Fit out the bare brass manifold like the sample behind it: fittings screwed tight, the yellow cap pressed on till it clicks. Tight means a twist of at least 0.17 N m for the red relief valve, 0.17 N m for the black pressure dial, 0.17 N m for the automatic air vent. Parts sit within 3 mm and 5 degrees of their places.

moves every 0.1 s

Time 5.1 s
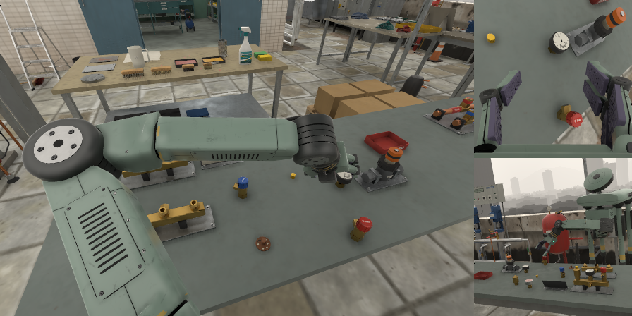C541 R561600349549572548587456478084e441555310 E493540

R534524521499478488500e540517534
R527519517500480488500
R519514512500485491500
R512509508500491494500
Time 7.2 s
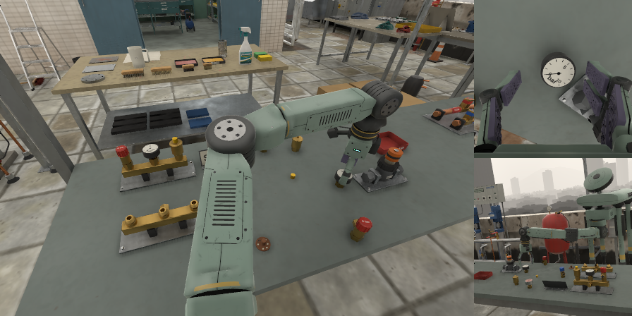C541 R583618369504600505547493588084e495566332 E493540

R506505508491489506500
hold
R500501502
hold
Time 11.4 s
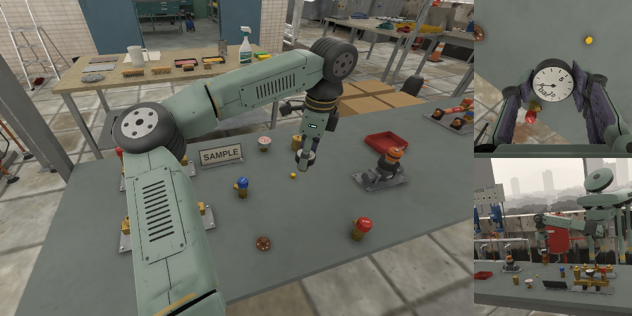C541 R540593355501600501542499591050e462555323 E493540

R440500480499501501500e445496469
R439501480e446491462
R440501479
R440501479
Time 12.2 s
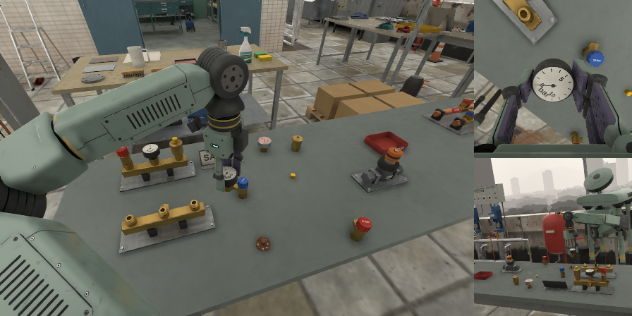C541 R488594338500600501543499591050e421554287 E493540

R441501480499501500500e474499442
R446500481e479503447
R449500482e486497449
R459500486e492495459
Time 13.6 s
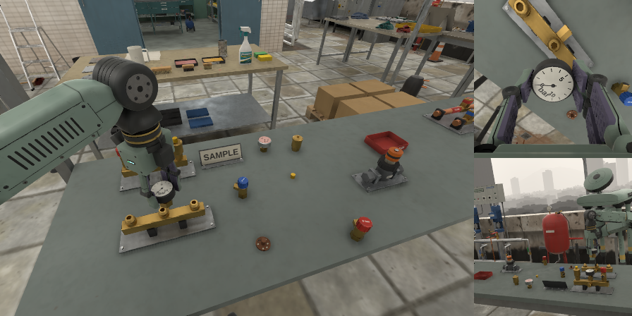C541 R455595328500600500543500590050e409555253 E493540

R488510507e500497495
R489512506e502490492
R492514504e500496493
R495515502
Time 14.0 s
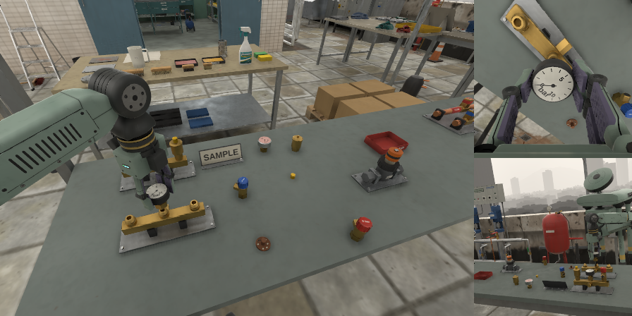C541 R451600330500600500543500590050e409554251 E493540

R498513501
R499510500
R500507500
R500505500
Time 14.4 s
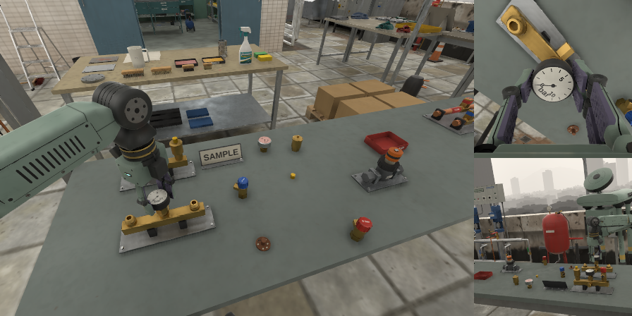C541 R450605330500600500543500590050e409556251 E493540

R500504500
R500504500
R500504500
R500503500
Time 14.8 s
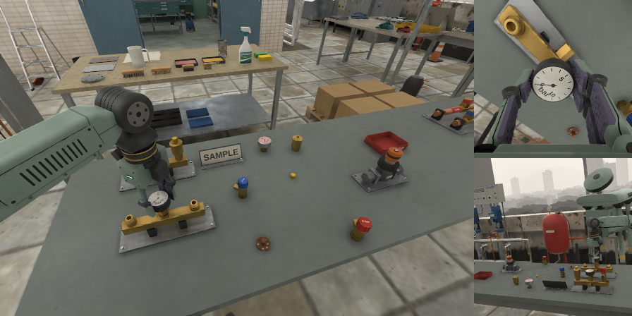C541 R450606330500600500543500590050e408557251 E493540

hold
hold
R500503499500508500500
R500503500500518500500
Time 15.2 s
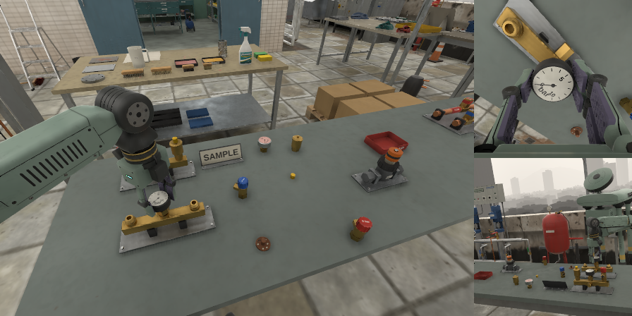C541 R450606331500600500550500586050e408557251 E493540

R500503500500534500500
R500503500500548500500e498509502
R500503499500555500500e499505500
R500503499500556500500e499505500
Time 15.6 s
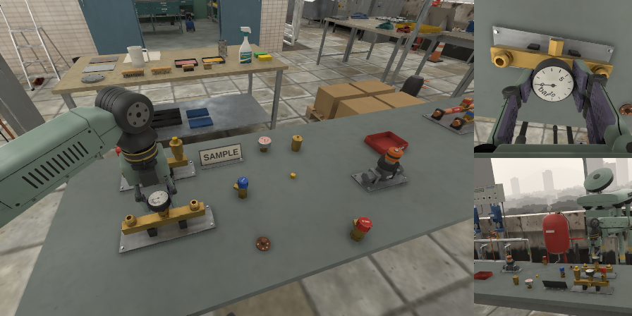C541 R450606331500600500594500534050e408560252 E493540

R500503499500556500500e500500498
R500503499500555500500
R500503499500557500500e500499498
R500503499499557500500
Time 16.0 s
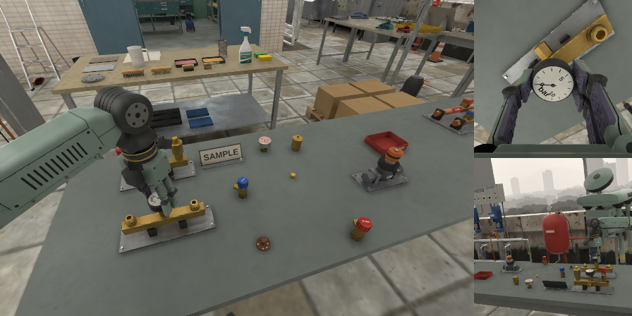C541 R450606331500600501593500463050e408561252 E493540

R500503499499556501500e500499500
R500503499500556501500e501498500
R499503499500557500500e500502500
R499503499500557500500e500500499
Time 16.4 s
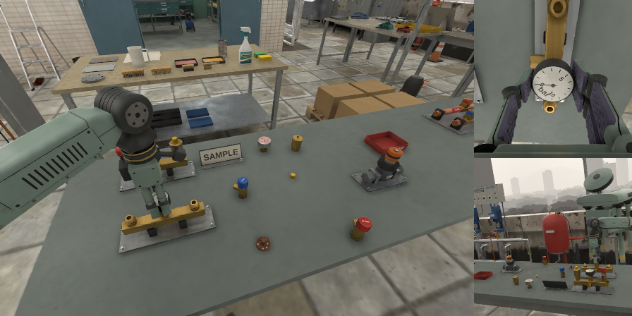C541 R450606331501600500525500403050e407561252 E493540

R499503499500556501500
R499503499500555501500e500499499
R499503500500557500500e500500499
R499503500500556500500e500499498
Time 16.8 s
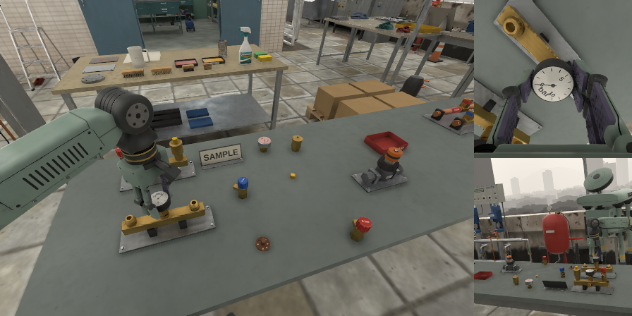C541 R450607331500600500446500416050e407561252 E493540

R499503500500557500500e500501499
R499503500500556500500e499503499
R499503500500555500500e500500499
R499503500500553500500
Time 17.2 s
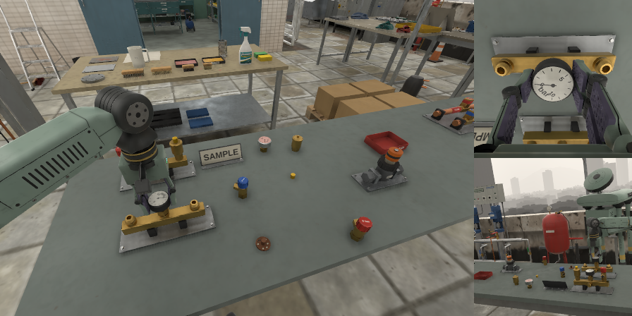C541 R450607331500600500402500483050e408561252 E493540

R499503500500542500500e497510500
R499503500500528500514
hold
R499503500500497500500
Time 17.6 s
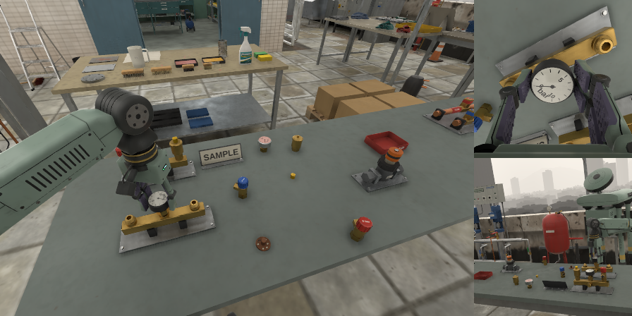C541 R450607330500600500401500516058e407564253 E493540

R500501500501475500500
R500500500500457500500
R500500499500448500500
R500499500500447500500
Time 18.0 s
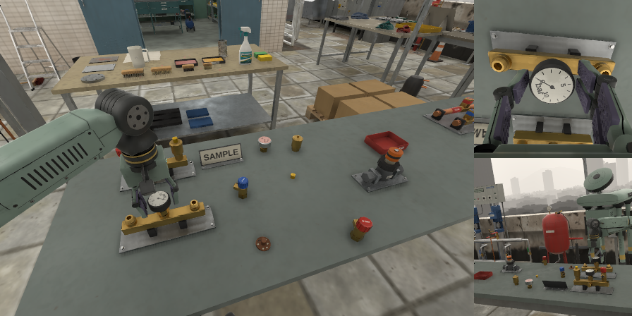C541 R450608330500600500412500453064e408559251 E493540

R500499500500446500500e507476494
R500500500500447500500
R500500500500447500500e504488497
R500500500500447500500e501497499
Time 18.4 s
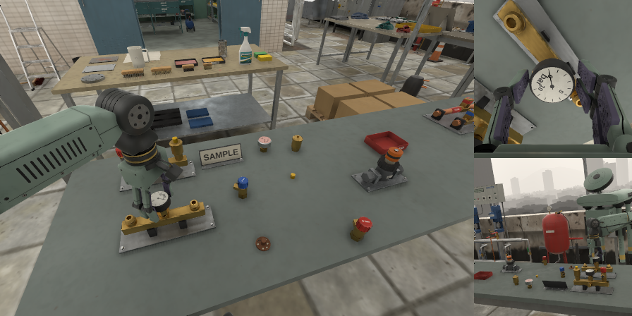C541 R450607330500600500472500404064e411550249 E493540

R500500500500447500500e499502500
R500500500500447500500e499501499
R500500500501447500500e499503500
R500500500500447500500e500500500
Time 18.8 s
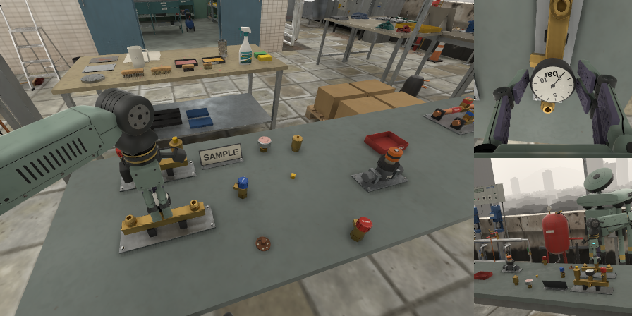C541 R450607330500600500549500413064e410551249 E493540

R500500500500447499500e499502500
R500500500500447500500e500500500
R500500500500446500500e501497499
R501500500500447500500e500500500
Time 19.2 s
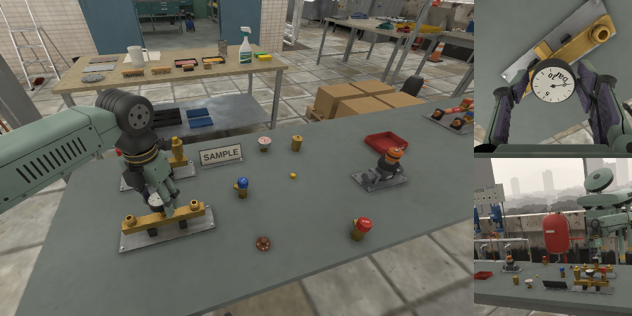C541 R450607330500600500597500474064e410551249 E493540

R500500500500446500500e500499499
R500500500500447500500e499502500
R500500500500447500500e500500500
R500500500500446500500e499503500
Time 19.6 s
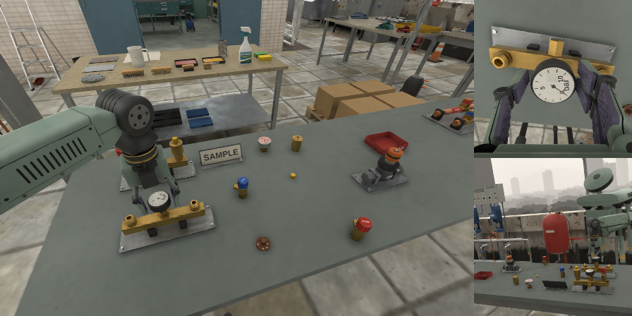C541 R450608330500600500586500552064e410551249 E493540

R500500500500447500500e500500500
R500500500500447500500e499502500
R500500500500448500500
R500500500500449500481e500501500
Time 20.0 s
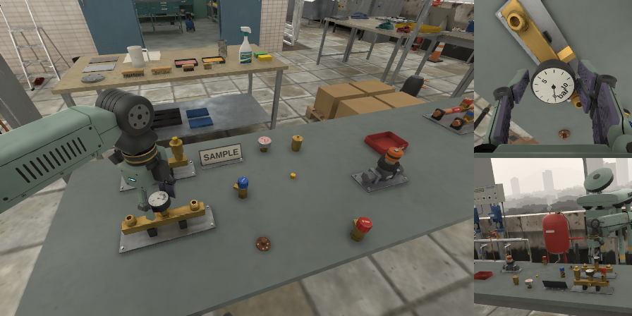C541 R450607330500600500524500597064e411550249 E493540

R500500500500456500500e499503501
R500501500500467499500
R500500500500482500500
R500500500500494500500
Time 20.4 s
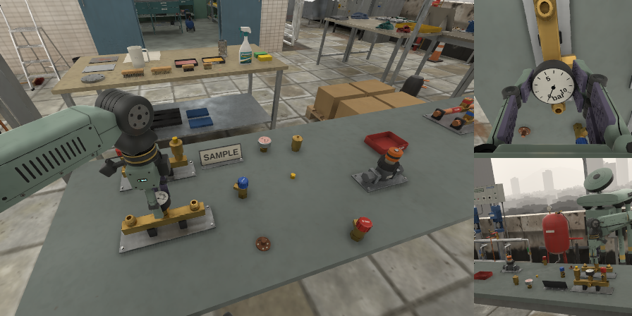C541 R450608330500600500483500599050e411549249 E493540

R500500500500499500500
hold
R500500500500500500493
R500500500500500500504
hold
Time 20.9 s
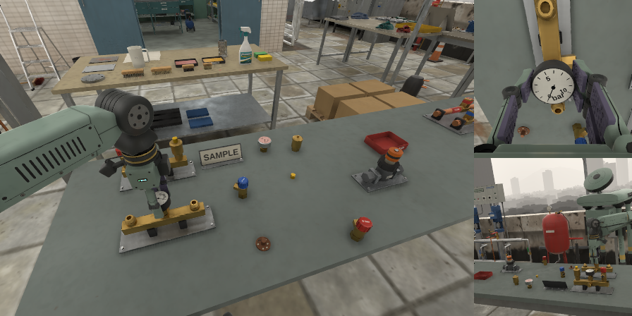C541 R450608330500600500482500598050e411549249 E493540

hold
R500500500500508500500
R500500500500518500500
R500500500500532500500
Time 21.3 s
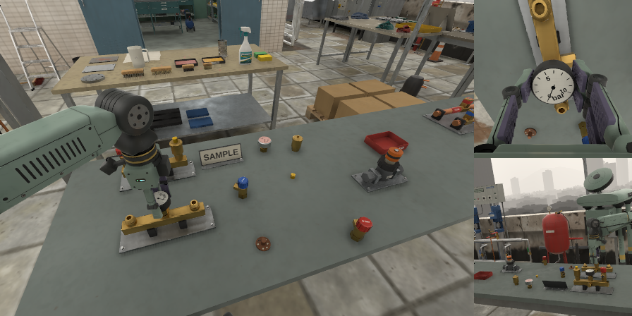C541 R450608330500600500495500600050e410551249 E493540

R500500500500545500500
R500500499500552500500e493524506
R500500499500552500500
R500500499500552500500
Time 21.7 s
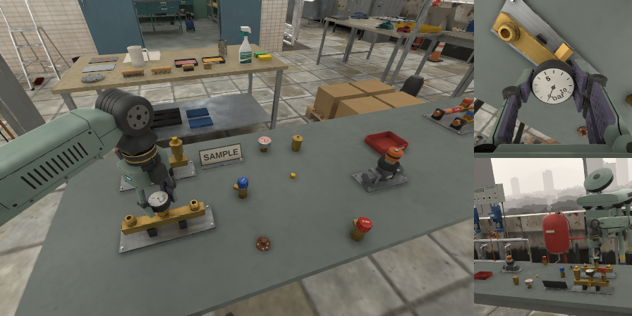C541 R450608330500600500562500579050e408559251 E493540

R500500499500554500500e499504501
R500500499500552500500
R500500499500552500500e499504500
R500500499500552500500e501497499
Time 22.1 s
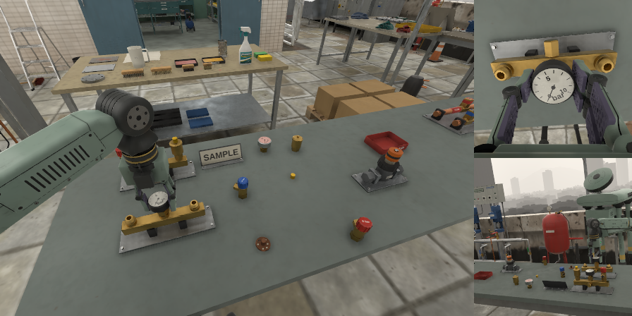C541 R450608331500600500599500510050e407562252 E493540

R500500499500552500500
R499500498500552500500e501496498
R499500498500552500500
R499500498500553501500e501496498
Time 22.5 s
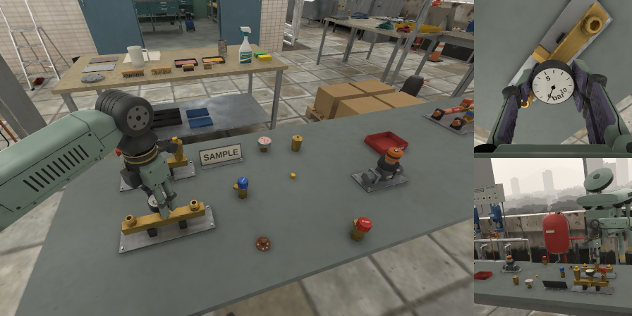C541 R450608331501600501577500437050e407562252 E493540

R499500499500552501500e501495498
R499500499500553501500
R499500499500553501500e500498499
R499500499500552501500e500498498
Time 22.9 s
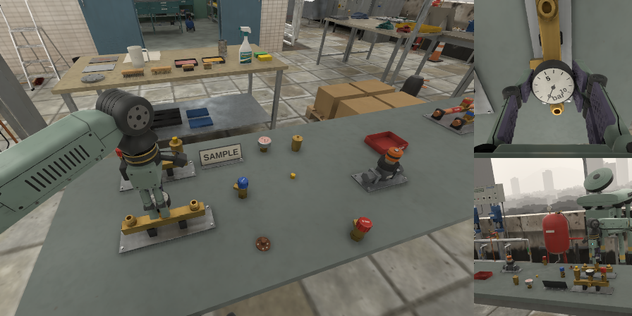C541 R450608330501600500510500400050e407562252 E493540

R498500499500552501500e500497497
R498500499500552500500e500498497
R498500499501553500500
R499500500501553500500e500499498
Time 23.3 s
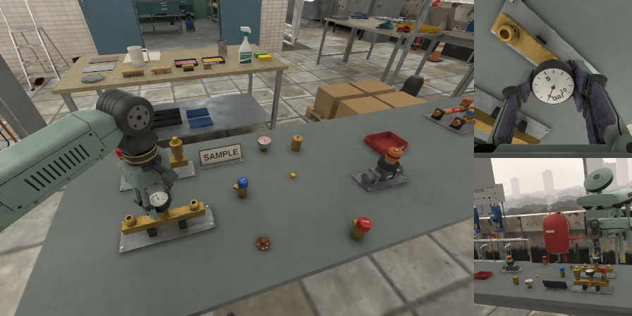C541 R450608330500600500437500423050e407562252 E493540

R499500500501552500500
R499500500501552500500e499504499
R499500500500551500500e501497499
R499500500500540500500
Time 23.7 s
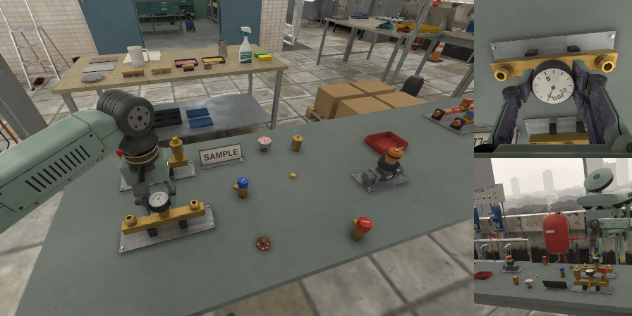C541 R450608330500600500401500489050e407562252 E493540

R499500500500527500514
R499500500500511500500
R499500500500496500500e501495498
R500500500500474500500
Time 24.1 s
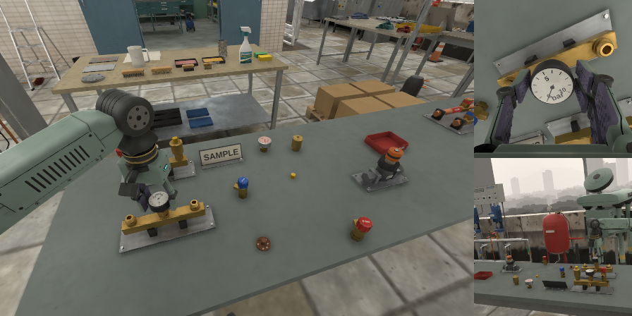C541 R450608330500600500400500509063e407562252 E493540

R500500500500456500500
R500500500500449500500
R500500500500447500500
R500500500501446500500e507477493
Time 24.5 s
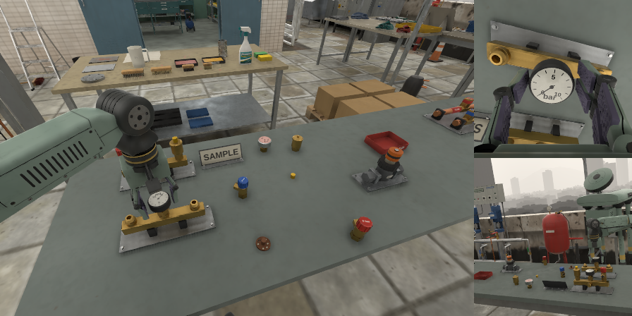C541 R450608330500600500419500442064e409555250 E493540

R500500500501446500500e504487496
R500499500500446499500e501497498
R501500500500447499500e501497499
R500500500500447500500e500499500
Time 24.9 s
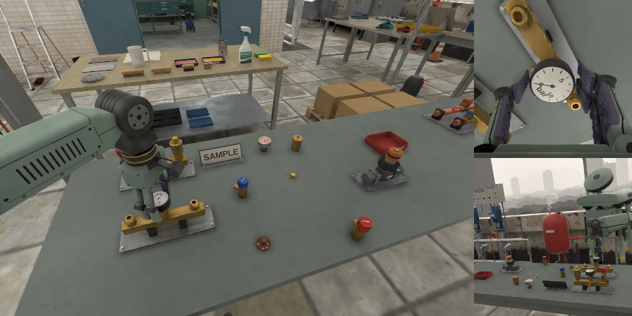C541 R450608330500600500485500401064e411551249 E493540

R500500500500446500500e500499500
R500500500500447500500e499503500
R500500500500446500500e500500500
R500500500500446500500e499503500
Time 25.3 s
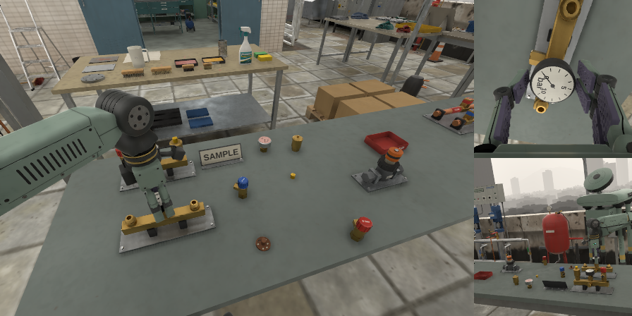C541 R450608330500600500562500421064e410551249 E493540

R500500500500447500500e500500500
R500500500500446500500e499503500
R500499500500446500500
R500500500500446500500e500500500
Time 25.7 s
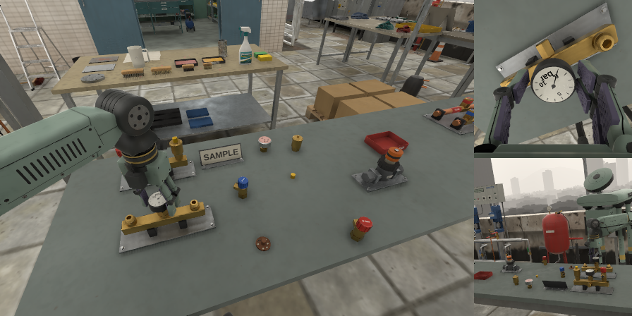C541 R450608330500600500600500490064e411550249 E493540

R500500500500447500500e500500500
R500501500500447500500e498505501
R500500500500448500500e500499499
R501500500500447500500e498504500
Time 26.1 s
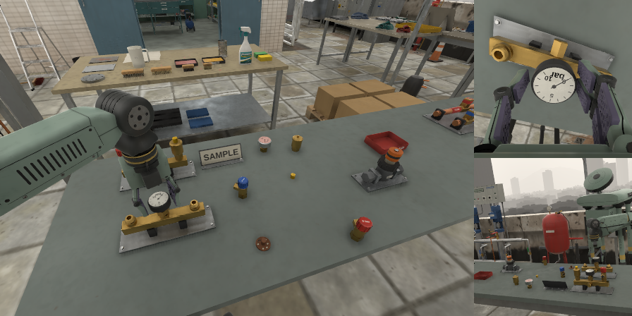C541 R450608330500600500577500564064e410551249 E493540

R500500500500446500500e500499499
R500500500500446500500e499502500
R500500500500447500481e501497499
R500500500500457500500e502495499
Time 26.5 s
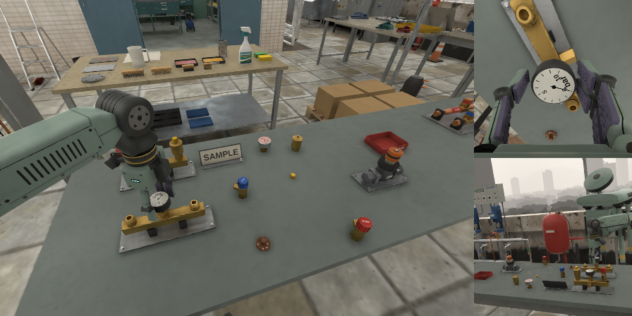C541 R450608330500600500507500600063e410551249 E493540

R500500500500468500500e498505501
R500500500500482500500
R500500500500494500500e498506501
hold
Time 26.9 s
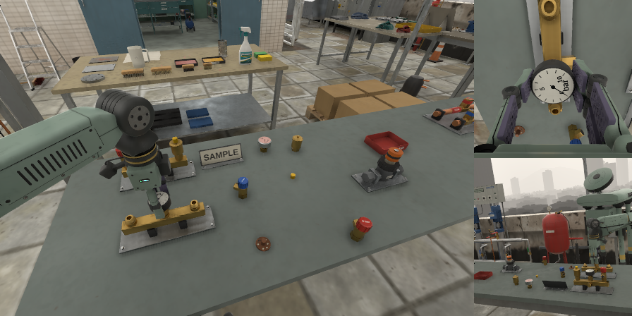C541 R450608330500600500477499597050e410552249 E493540

hold
R500500500500500500493
R500500500500500500504
hold
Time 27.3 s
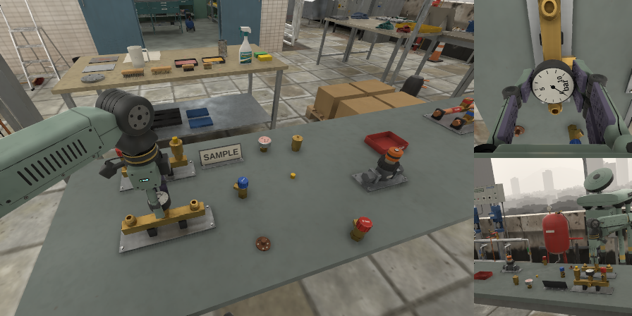C541 R450608330500600500476500597049e410553249 E493540

hold
R500500499500508500500
R500500499500518500500
R500500499500533500500
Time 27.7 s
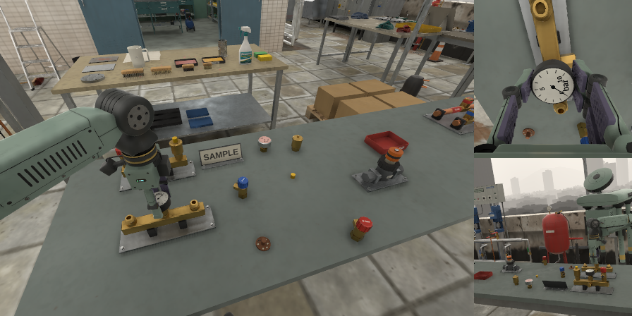C541 R450608330500600501495499600049e409554250 E493540

R500500499500546500500
R500500499500553500500
R500500499500555500500
R500500499500555500500e499505502
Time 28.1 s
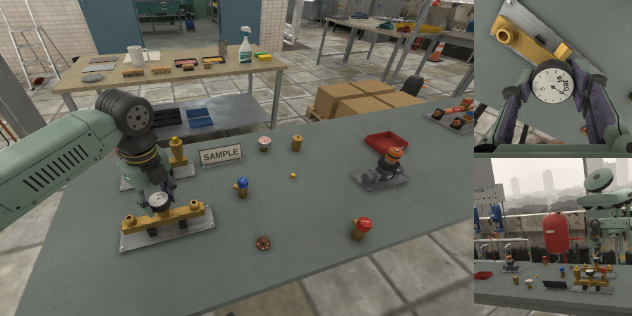C541 R450608330500600501566499575049e407561252 E493540

R500500499500554500500
R500500499500554500500e500500500
R500500499500554500500e500498498
R499500499500553501500e500501500
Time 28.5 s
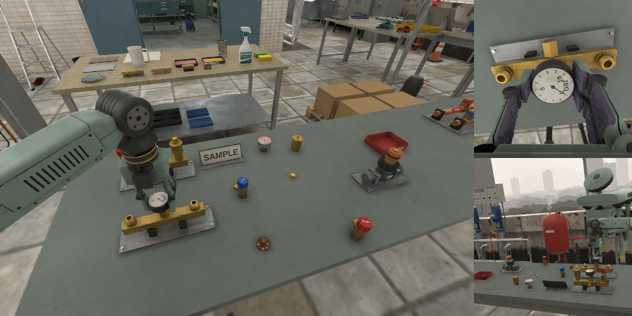C541 R450608331500600501600500506049e407562252 E493540

R499500499500554501500e501498500
R499500499500555501500
R499500499500554501500e500496497
R499500499500554501500e500497498
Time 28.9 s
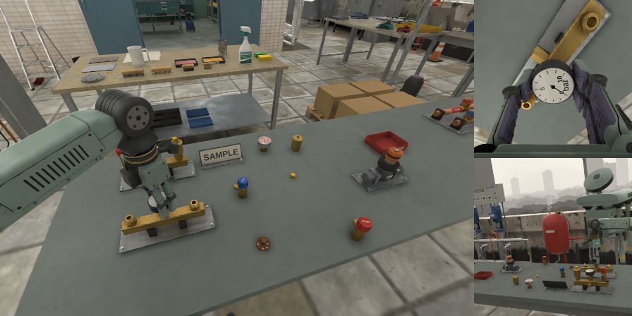C541 R450608331501600500573500432049e407562252 E493540

R499500499500554501500e499503500
R499500499500554501500e500499499
R499501499500554501500e499502499
R498501499501554501500e501496497
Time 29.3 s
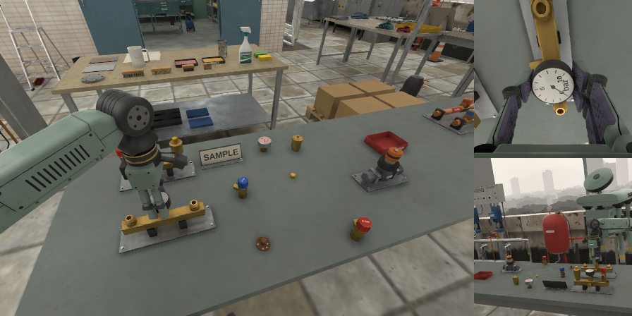C541 R450608331501600500501500400049e407562252 E493540

R498500499501554501500e501498499
R498500499501553501500e499504499
R499500500501554500500e500500498
R499500500501554500500
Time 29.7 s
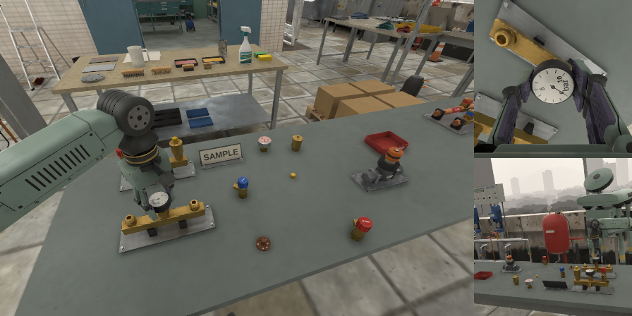C541 R450608330500600500429500429049e407562252 E493540

R499500500501554500500e500497496
R499500500501553500500e500497497
R499500500501552500500
R499500500500541500500
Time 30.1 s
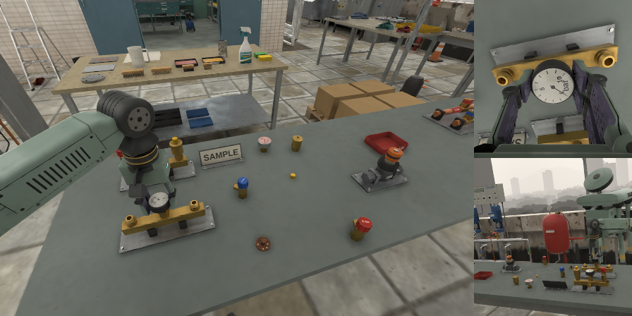C541 R450608330500600500400500490049e407563252 E493540

R499500500500528500514
hold
R499500500500496500500
R500500500500474500500
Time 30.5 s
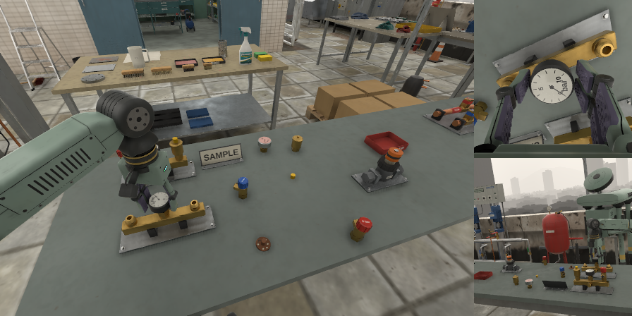C541 R450608330500600500400500506063e407566253 E493540

R500500500500456500500
R500500500500449499500e504481493
R500500500500446499500
R500500500500447500500
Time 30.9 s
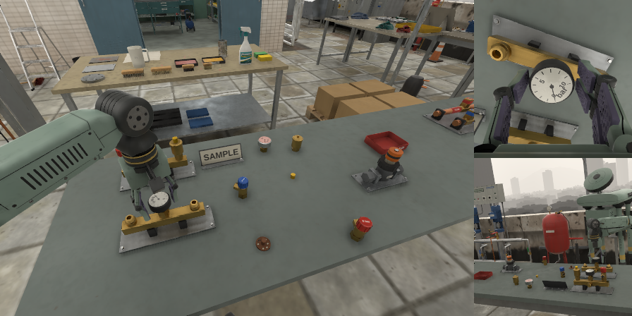C541 R450608330500600500424500434064e408558251 E493540

R500500500500448500500
R500500500500448500500
R500500500500446500500e503491498
R500500500500446500500e501496498
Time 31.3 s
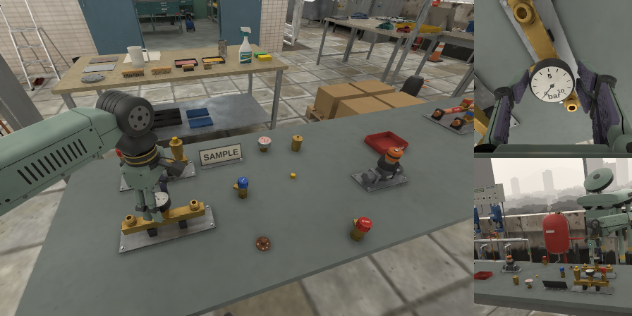C541 R450608330500600500494500400064e410551249 E493540

R500500500500447500500e499503501
R500500500500447500500e500499499
R501500500501446500500e500500499
R500500500500446500500e500499499
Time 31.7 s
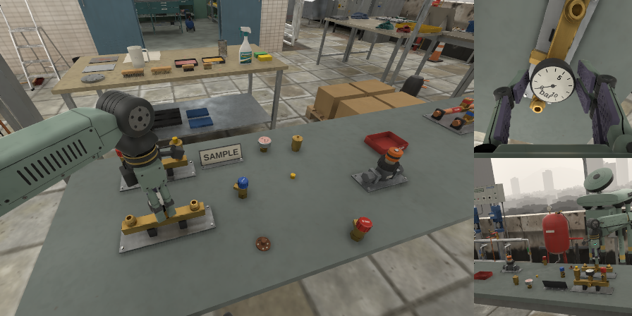C541 R450608330500600500568500426064e410551249 E493540

R500500500500448500500e499502500
R500500500500447500500e500501500
R500500500500447500500e499503500
R500500500500447500500e499501499
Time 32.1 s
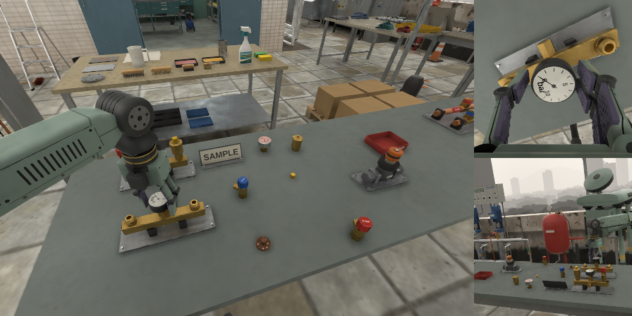C541 R450608330500600500600500497064e410552249 E493540

R500500500500447500500e501496499
R500500500500447500500e500499500
R500500500500446500500e500499500
R500500500500447500500e499502500
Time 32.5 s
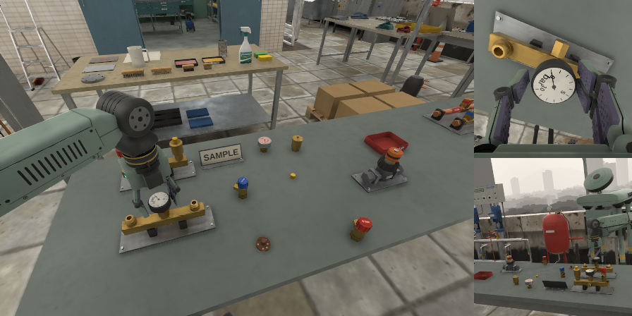C541 R450608330500600500572500569064e410551249 E493540

R500500500500446500500e500500499
R500500500500446500500e499503500
R500500500500448500481
R500500500500456500500e500500500
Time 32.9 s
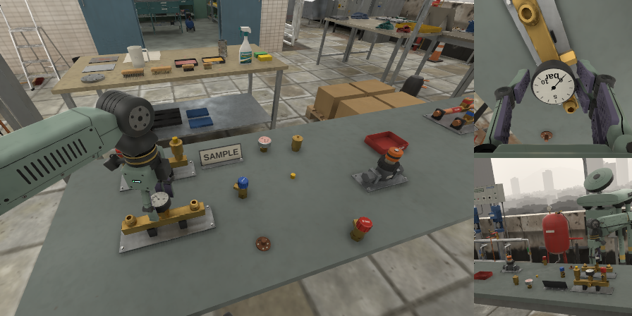C541 R450608330500600500504500600059e411550249 E493540

R500500500500467500500e497508501
R500500501500481499500
hold
hold
